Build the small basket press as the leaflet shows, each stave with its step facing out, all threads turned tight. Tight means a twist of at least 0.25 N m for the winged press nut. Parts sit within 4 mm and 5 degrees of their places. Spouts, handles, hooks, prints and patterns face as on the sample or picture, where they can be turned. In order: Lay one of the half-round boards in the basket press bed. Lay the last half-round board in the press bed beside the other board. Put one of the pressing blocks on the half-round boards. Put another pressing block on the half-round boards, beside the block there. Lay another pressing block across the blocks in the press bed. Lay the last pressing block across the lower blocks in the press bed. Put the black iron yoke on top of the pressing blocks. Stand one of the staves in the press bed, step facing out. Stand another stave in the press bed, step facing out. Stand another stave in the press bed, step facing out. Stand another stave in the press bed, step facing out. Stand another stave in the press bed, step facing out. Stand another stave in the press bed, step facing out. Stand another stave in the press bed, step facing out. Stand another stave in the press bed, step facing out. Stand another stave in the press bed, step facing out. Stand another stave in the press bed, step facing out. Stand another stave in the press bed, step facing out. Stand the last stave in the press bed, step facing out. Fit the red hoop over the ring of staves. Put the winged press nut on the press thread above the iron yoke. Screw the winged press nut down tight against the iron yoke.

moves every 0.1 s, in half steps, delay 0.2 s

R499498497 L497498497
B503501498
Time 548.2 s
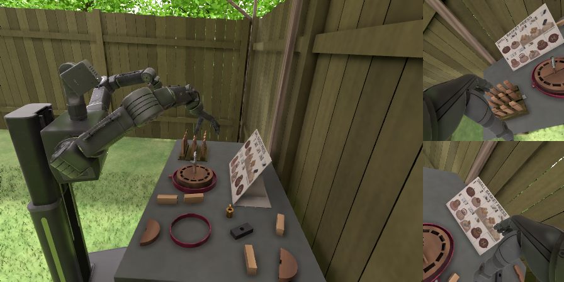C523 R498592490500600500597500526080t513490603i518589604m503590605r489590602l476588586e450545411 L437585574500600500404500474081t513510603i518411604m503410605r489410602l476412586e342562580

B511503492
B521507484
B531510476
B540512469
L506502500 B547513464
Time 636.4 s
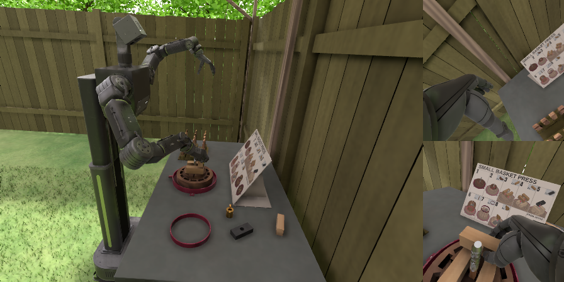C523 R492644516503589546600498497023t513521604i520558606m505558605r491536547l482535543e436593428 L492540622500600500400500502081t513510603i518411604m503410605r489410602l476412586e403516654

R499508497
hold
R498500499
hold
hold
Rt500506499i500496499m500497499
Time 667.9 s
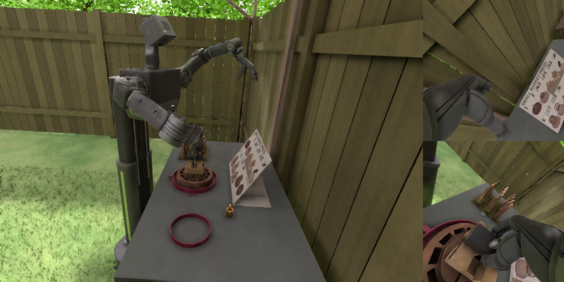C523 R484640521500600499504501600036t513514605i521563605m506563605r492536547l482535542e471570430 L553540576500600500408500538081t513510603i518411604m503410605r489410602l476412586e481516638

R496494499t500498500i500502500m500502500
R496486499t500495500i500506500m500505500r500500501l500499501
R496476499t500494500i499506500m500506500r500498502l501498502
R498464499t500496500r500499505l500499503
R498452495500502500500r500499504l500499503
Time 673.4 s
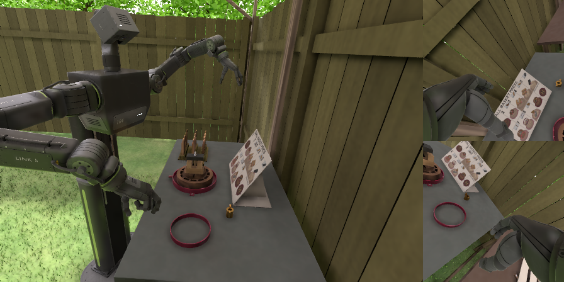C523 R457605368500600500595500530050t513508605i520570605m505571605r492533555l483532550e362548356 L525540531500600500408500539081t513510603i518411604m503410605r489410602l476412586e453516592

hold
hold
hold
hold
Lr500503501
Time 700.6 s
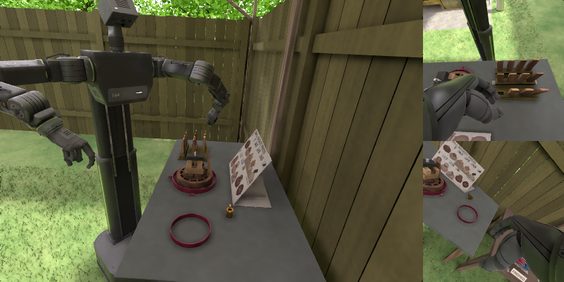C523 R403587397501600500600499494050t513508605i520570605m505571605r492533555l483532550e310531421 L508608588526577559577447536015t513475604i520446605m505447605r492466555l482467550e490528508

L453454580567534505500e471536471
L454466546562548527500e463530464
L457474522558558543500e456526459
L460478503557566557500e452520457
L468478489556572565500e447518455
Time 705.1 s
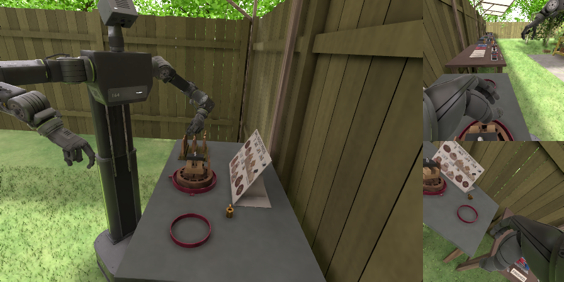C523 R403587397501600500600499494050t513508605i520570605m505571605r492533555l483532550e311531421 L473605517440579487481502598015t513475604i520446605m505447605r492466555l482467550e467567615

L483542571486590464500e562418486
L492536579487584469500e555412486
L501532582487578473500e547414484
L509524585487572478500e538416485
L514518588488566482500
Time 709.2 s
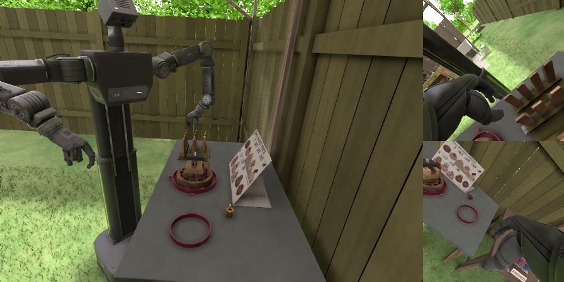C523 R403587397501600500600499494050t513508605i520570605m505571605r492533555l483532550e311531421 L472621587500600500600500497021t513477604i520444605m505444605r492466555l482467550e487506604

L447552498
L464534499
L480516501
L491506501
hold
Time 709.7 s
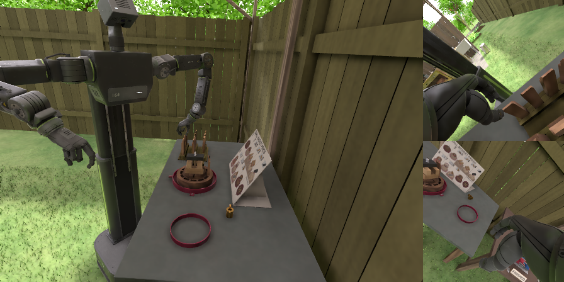C523 R403587397501600500600499494050t513508605i520570605m505571605r492533555l483532550e311530421 L460634586500600500600500497021t513477604i520444605m505444605r492466555l482467550e489521608

hold
hold
L499514504t500499500i500501500m500501500
L500530504t500495499m500502499l501500499
L500542504t500498500m500502500l501500500
L499544504m500501500
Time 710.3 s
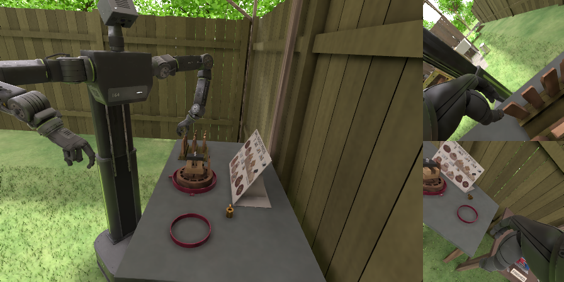C523 R403587397501600500600499494050t513508605i520570605m505571605r492533555l483532550e311530421 L459636586500600500600500497021t513477604i520444605m505444605r492466555l482467550e488523608

L499538502t500496500i500502500m500502500r500500499l500500499
L499532502t500497500i500504500m500504500r500500501l499500500
Lt500497500l500500501
L497508501t500497500i500504500m500504500r500500501l500500501
Li500504500m500504500
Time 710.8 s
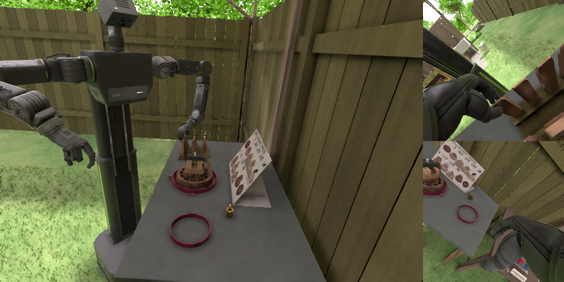C523 R403587397501600500600499494050t513508605i520570605m505571605r492533555l483532550e311530421 L459644587500600500600500497012t513472604i520447605m505448605r492466555l482467549e486532611

Lt499497500i500504500m500504500
Lt499497500i500504500m500504500
Lt500502500i500504500m499500500
Lt500499500i500501500m500501500
L499498502t501494498i499501499m500502499r500500499l500500499
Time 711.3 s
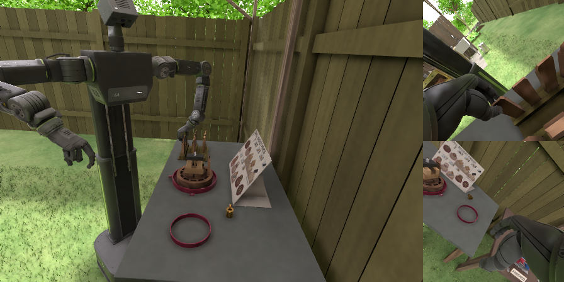C523 R403587397501600500600499494050t513508605i520570605m505571605r492533555l483532550e311530421 L459645587500600500600500497006t513470605i520452605m506452605r492466556l482467550e486533611

L499486502t501492498m500503499r500500497l500500498
L498470499i499502499l501500498
L498450495l501500498
L496440483500498500500m500504498r500500498l501500498
L494448450500490500500r500500498l500500498
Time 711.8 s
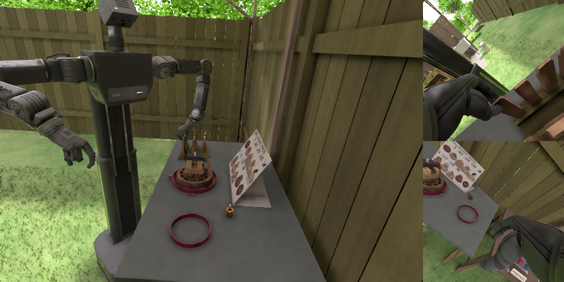C523 R403587397500600500600500494050t513508605i520570605m505571605r492533555l483532550e311531421 L459642587500600500600500497005t513469604i520451605m505452605r492466553l482467549e487531611

L488464416500484500500t500495498r500500498
L486478389500480500500
L484484377500478500500m499503499r499499498l500499499
L486488374500476500500
L485488371500476500500
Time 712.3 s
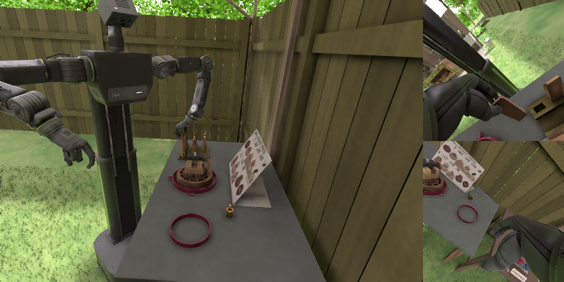C523 R403587397501600500600500494050t513508605i520570605m505571605r492533555l483532550e311531421 L458633571500600500600500506005t513470604i520452605m506453605r492466551l482467546e488526609

L485488371498476499500
L484486373498476499500e475622488
L484488373498476499500
L486492374500476500500
L488496373500476500500
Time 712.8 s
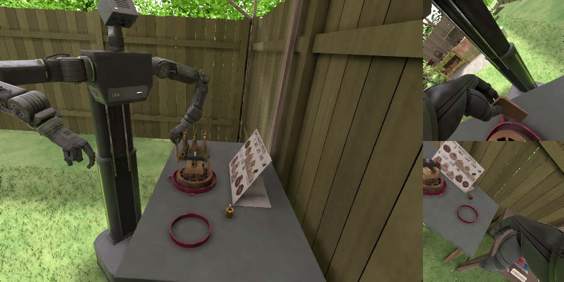C523 R403587397500600500600500494050t513508605i520570605m505571605r492533555l483532550e311531421 L455630542500600501597500524005t513470604i520452605m505453605r491465550l482466546e484549610

L496498371498476499500
L510500377498476499500e503578413
L527500388498476499500e521544416
L547504431498482499500t499495499l500500499e530506445
L559508476e525484480
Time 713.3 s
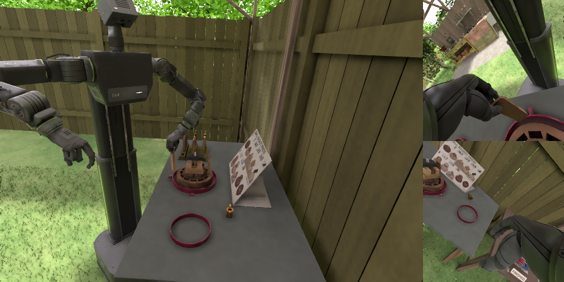C523 R403587397501600500600499494050t513508605i520570605m505571605r492533555l483532550e311531421 L455630513500600501591500541005t513470604i520452605m505453605r491465550l482466546e480575595

L553508508498496499500
L538506517
L520504514
hold
L503500503
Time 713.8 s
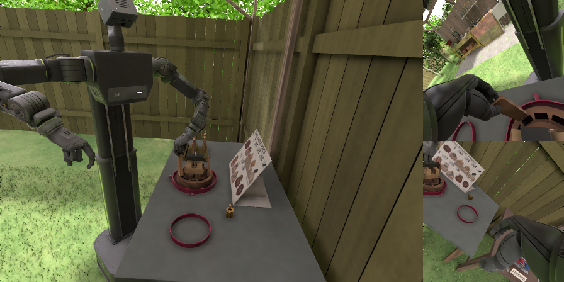C523 R403587397501600500600499494050t513508605i520570605m505571605r492533555l483532550e310530421 L465631509500600500588500547005t512470604i520452605m505453605r491465550l482466545e485574589

hold
hold
hold
hold
hold
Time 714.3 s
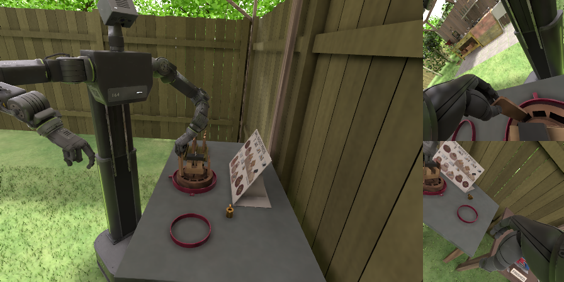C523 R403588397501600500600499494050t513508605i520570605m505571605r492533555l483532550e311530421 L466631509500600501588500547005t512470604i520452605m505453605r491465550l482466545e485573590

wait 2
L502502505
L506504507499502502500
L507504509499504504500
L508504507499504504500
L508504507499506504500
L506506507
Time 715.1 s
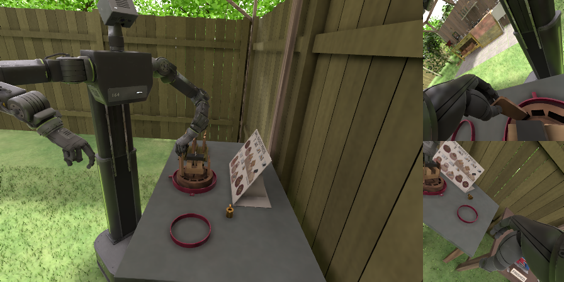C523 R403587397501600500600499494050t513508605i520570605m505571605r492533555l483532550e311530421 L467632510499600500589501546005t512470604i520452605m505453605r491465550l482466545e485573590

L504508506
L500510504500502500500
L499512502
L499512502
hold
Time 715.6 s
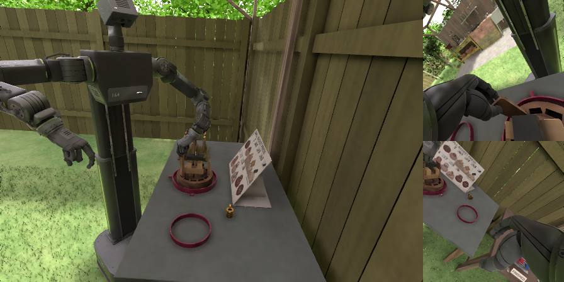C523 R403587397501600500600499494050t513508605i520570605m505571605r492533555l483532550e311530421 L468634511497600500590502544005t512470604i520452605m505453605r491465550l482466545e485573590

hold
hold
hold
L499510502
L499518502
L499524502
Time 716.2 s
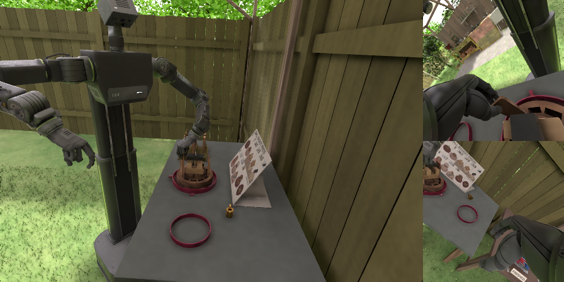C523 R403587397501600500600499494050t513508605i520570605m505571605r492533555l483532550e311530421 L468635511497600500590502543005t512470604i520452605m505453605r491465550l482466545e484574589

L499524502
L499520502
L499516502
hold
hold
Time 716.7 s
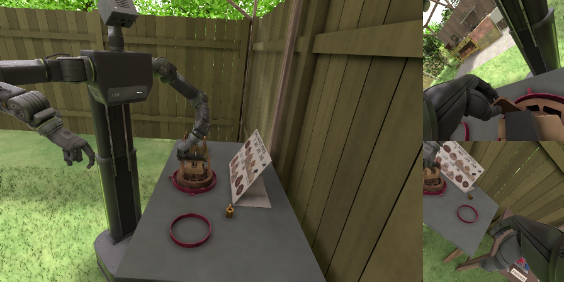C523 R403587397501600500600499494050t513508605i520570605m505571605r492533555l483532550e311530421 L468640511497600500590502543005t512470604i520452605m505453605r491465550l482466545e483576588

hold
Lt500497499i500501500m500502499
L497500501t501500500i500500501m500501500
Lt500501500i500499500m500499500
L497496501t500502500i500498500m500498500
L497488501t500502500i500497499m500497500
L497476501t500499500i500500499m500501500
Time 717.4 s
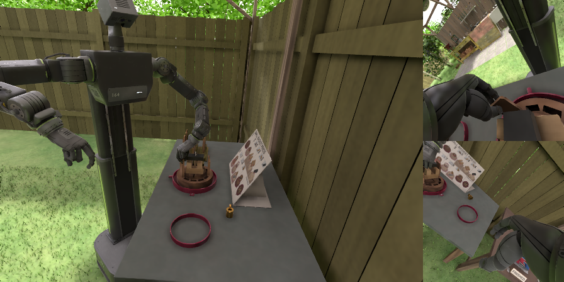C523 R403588397501600500600499494050t513508605i520570605m505571605r492533555l483532550e311530421 L468641510497600500590502543007t512471604i520451606m505452605r491465550l482466545e483577588

L499462502t500504500i500495500m500494500r500500502l500500501
L500452506500502500500t500505500i500495500m500493500r500500503l501501502
L502440527500506500500l501502503
L506436554500510500500i500497500r500500503
L511452591500516500500l500501502
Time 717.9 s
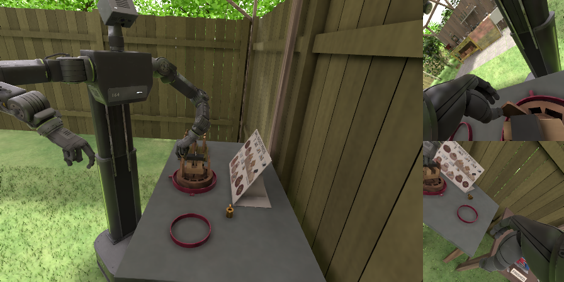C523 R403587397501600500600499494050t513508605i520570605m505571605r492533555l483532550e311530421 L468634511498600500590502543017t512475604i520446605m505446605r491465552l482467546e484574589

L514472616500520500500
L514494631500522500500r500500501
L515504635502524501500r500500501l500499501
L517512636502524501500
L517516634502524501500
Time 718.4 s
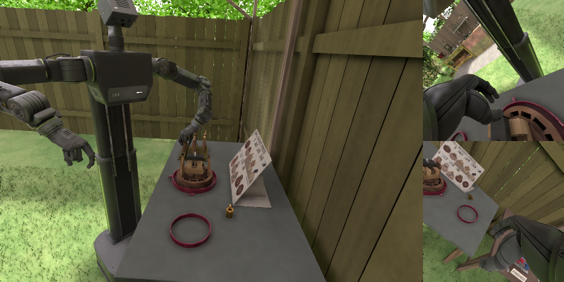C523 R403587397501600500600499494050t513508605i520570605m505571605r492533555l483532550e310530421 L470626533498600500595502531021t512477604i520444605m505444605r491465554l482468549e487557603

L516520633501524498500r500501501l501500501
L516520633501524498500
L515522635501524498500
L516520631501524498500
L514518620501522498500
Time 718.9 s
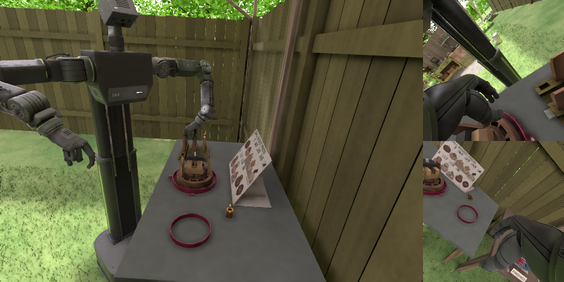C523 R403587397501600500600499494050t513508605i520570605m505571605r492533555l483532550e311530421 L474630562499600500599501513021t512477604i520444605m505444605r491466555l482468550e487534610

L512514604501520498500
L508510577501514498500
L505508552500510500500
L500504528
hold
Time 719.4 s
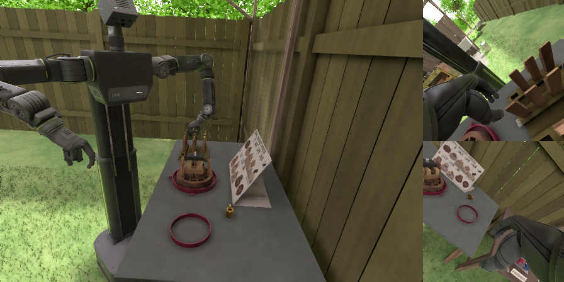C523 R403587397501600500600499494050t513508605i520570605m505571605r492533555l483532550e311530421 L477634585500600500600500499021t512477604i520444605m505444605r491466556l482468550e488524609

hold
hold
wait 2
L498500499
hold
hold
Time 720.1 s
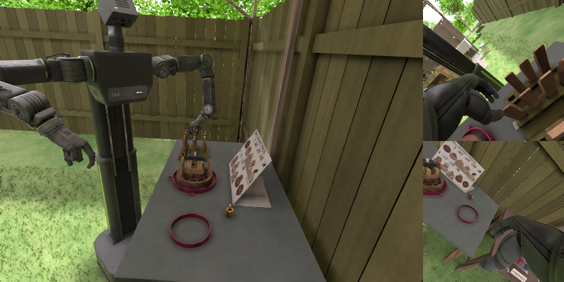C523 R403587397501600500600500494050t513508605i520570605m505571605r492533555l483532550e311530421 L477634587499600500600501497021t512477604i520444605m505444605r491466556l482468550e488523609

hold
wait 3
L497512501501500498500t500499500i500501500m501501500
L497528501t501495499m500503499r500500499l500499499
L497540501t500498500m500502500r501500500l500499500
L497544501r501500500
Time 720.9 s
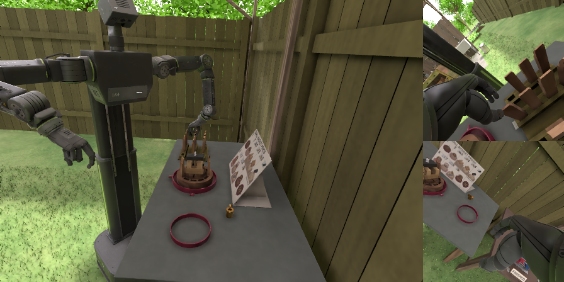C523 R403587397501600500600499494050t513508605i520570605m505571605r492533555l483532550e311530421 L477636587500600500600500497020t512477604i520444605m505444605r491466556l482468550e488524609

L497538501t500496499i500502499m500502499r500500499l500500499
L497530501t500497500i500504500m500504500r499500500l500501500
L499518502t500496500m500505500
Li500502501r500500501l500500501
Lt500497500i500503500m500504500
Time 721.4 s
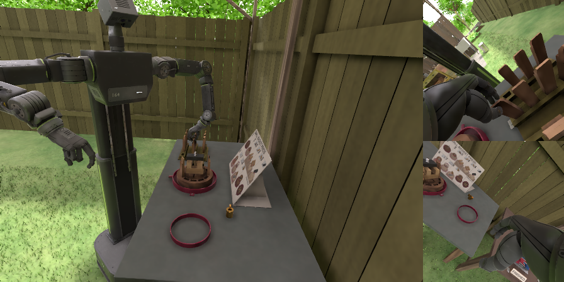C523 R403587397501600500600499494050t513508605i520570605m505571605r492533555l483532550e311530421 L477644587500600500600500497012t513472604i520447605m505448605r492466555l482467549e486533611

L497500501t500497500i500504500m500505500
Lt500497500i500505500
Lt500501500i500504500m500499500
Lt500499500i500502500m500501499
L499496502t500494498m500503498r500500499l500500499
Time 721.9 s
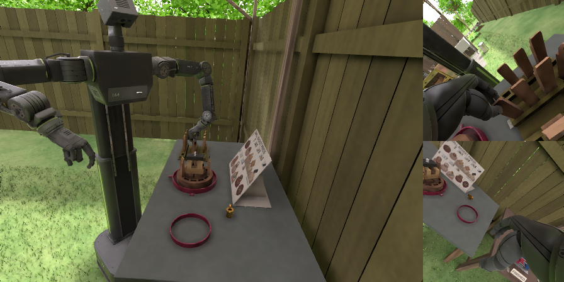C523 R403587397501600500600499494050t513508605i520570605m505571605r492533555l483532550e311530421 L477645587500600500600500497006t513470605i520452605m505453606r492466556l482467550e486535611

L499484502t501492498i499501499m500505499r500500497l500500498
L498466499m500504499l501500498
L494448493500498500500i499502499l501500498
L489440478500492500500r500500498l501500498
L475448445500482500500t500494498r500500498l500500498
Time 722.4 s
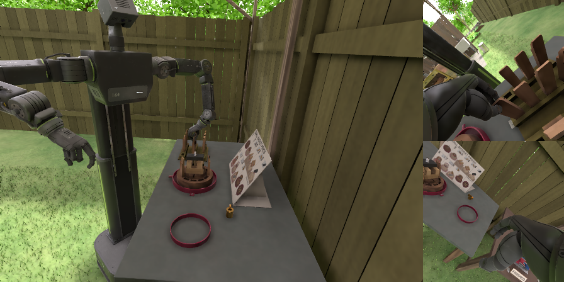C523 R403587397500600500600500494050t513508605i520570605m505571605r492533555l483532550e311530421 L477641587500600500600500497005t513470604i519452605m505453606r492466553l482467548e487532610

L461464409500472500500
L451478386500464500500
L448484378500460500500i500503499r500499499l500499499
L447486375499460502500
L447486373497460501500
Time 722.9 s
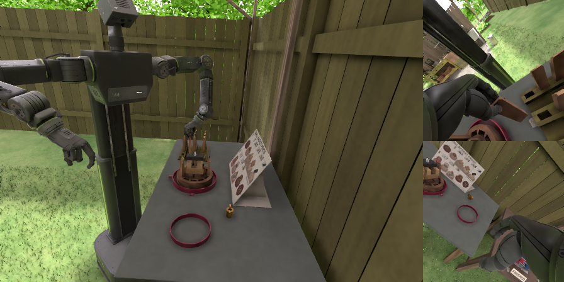C523 R403587397500600500600500494050t513508605i520570605m505571605r492533555l483532550e311530421 L470632570501600501599499515005t513470604i519452605m505453606r492467551l482467546e488526609

L448486372498460499500
L448488372498460499500
L448492372498458499500
L453496369498458499500
L465498367498458499500
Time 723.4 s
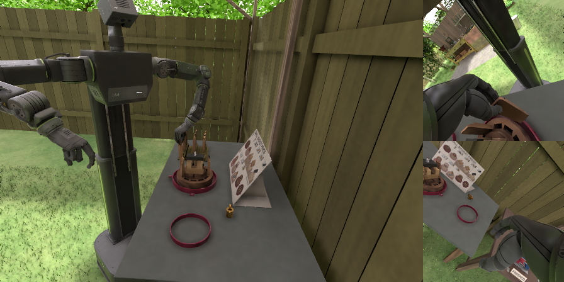C523 R403587397501600500600499494050t513508605i520570605m505571605r492533555l483532550e311530421 L459630542500600502590499544005t513470604i520452605m505453606r492466550l482466546e486541610

L481498365498458499500
L504498366498458499500
L529500369498458499500
L555500380498458499500
L572500400498460499500
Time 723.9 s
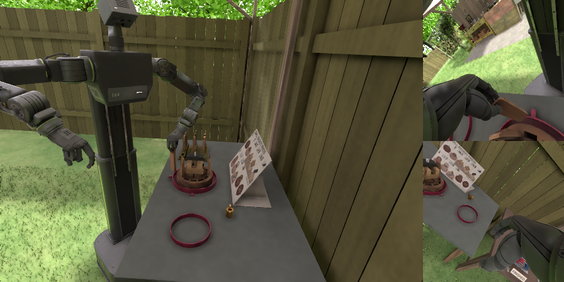C523 R403587397501600500600499494050t513508605i520570605m505571605r492533555l483532550e311530421 L455629513500600502572499570005t513470604i520452605m505453606r492466550l482466546e482568600

L577504447498470499500
L571508496498480499500
L552510525
L533508530498494499500
L515504521
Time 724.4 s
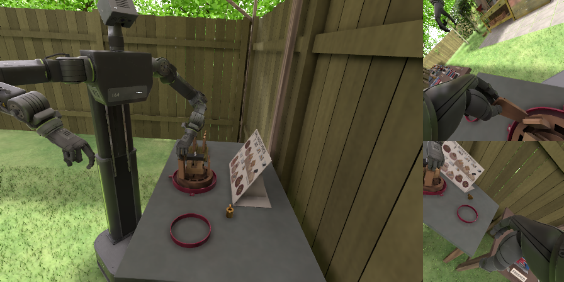C523 R403588397501600500600499494050t513508605i520570605m505571605r492533555l483532550e310530421 L470630499499600501554499584005t513470604i520452605m505453606r492466550l482466546e482577589

L506502511
hold
Lt499494498m500504497r500499499l500500499
hold
hold
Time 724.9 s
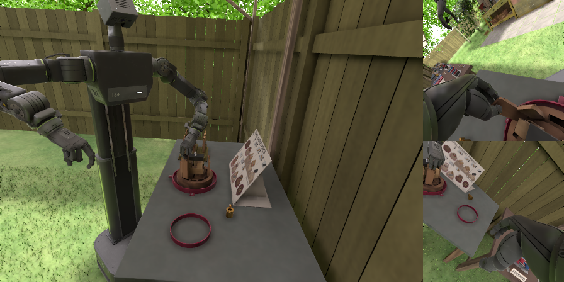C523 R403587397501600500600499494050t513508605i520570605m505571605r492533555l483532550e311530421 L473631502500600501552500585005t513470604i520452605m505453606r492466550l482466546e482574593

hold
L499498504
L500498504
hold
hold
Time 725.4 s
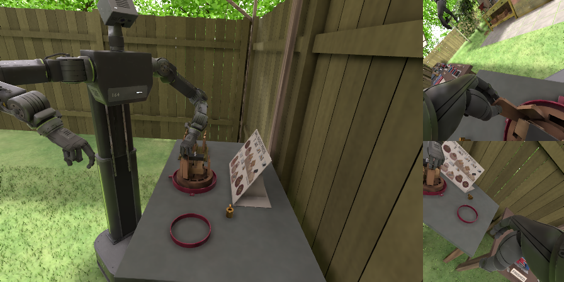C523 R403587397501600500600499494050t513508605i520570605m505571605r492533555l483532550e311530421 L473631502500600501552499585005t513470604i520452605m506453605r492465549l482466545e482574593

L499500502
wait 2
L500502504500504500500
L503504508499506502500
L505504509499506504500
L507504509499506504500
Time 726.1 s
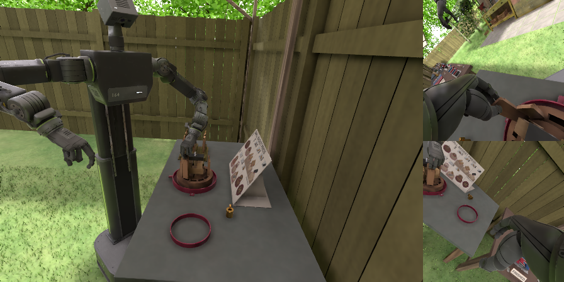C523 R403587397501600500600499494050t513508605i520570605m505571605r492533555l483532550e311530421 L473631502500600501553499585005t513470604i520452605m506453605r492465549l482466545e482574593

L507506509499508504500
L504506510499508504500
L501508507
L500510504
L499512502
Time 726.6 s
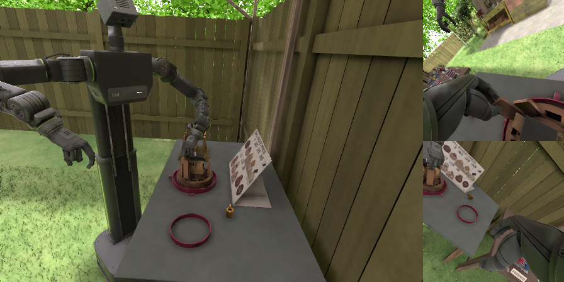C523 R403587397501600500600499494050t513508605i520570605m505571605r492533555l483532550e311530421 L474633504497600500557502582005t513470604i520452605m506453605r492465549l482466545e483573593

L499512502
hold
hold
hold
hold
